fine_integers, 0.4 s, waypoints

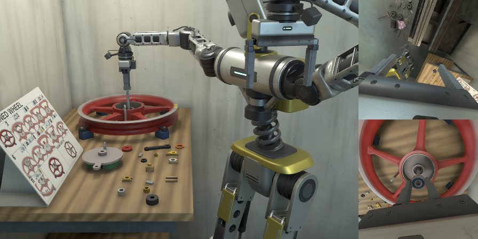R 171 -699 192, 0 0 -100, -57 -82 0, 35. L 340 350 433, 0 0 -100, 89 -46 0, 110. Base. Camera 939 884 616, -52 -79 -32, -83 56 -1
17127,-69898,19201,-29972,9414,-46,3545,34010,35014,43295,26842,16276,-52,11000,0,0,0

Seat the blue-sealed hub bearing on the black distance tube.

17129,-69900,18727,-29970,9413,-44,0,34008,35013,43286,26842,16275,-53,11000,-9,0,0
